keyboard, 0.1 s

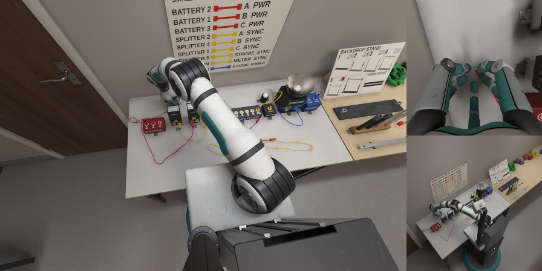R -176 850 658, 22 97 12, -76 25 -60, 28, tips 0 -23 145, 21 -7 145, 13 17 145, -13 18 145, -21 -7 145. Base. Camera 1659, 0 90 44, 100 0 0

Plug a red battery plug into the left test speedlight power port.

> f1 w1 k1 j2 x7 thumb 0 4 -1 index -4 1 -2 middle -3 -4 -2 ring 3 -3 -3 little 5 2 -2
